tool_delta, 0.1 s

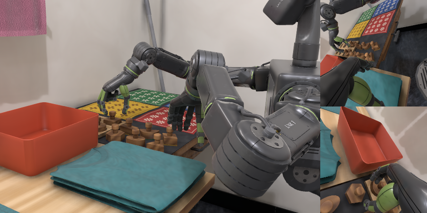R -148 337 1129, 0 100 -1, -99 0 -17, 48, tips 15 15 125, 24 78 125, 7 78 125, -10 40 66, -21 39 59. L 90 309 842, 1 100 0, 29 0 -96, 96, tips 15 12 123, 21 -106 124, 4 -106 125, -13 -107 122, -28 -104 102. Base. Camera 1201, 1 27 96, 100 -2 0

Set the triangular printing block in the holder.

R525474500500500494501t500499500i500500500m500500500r500500500l500500500 L500500500500500500500
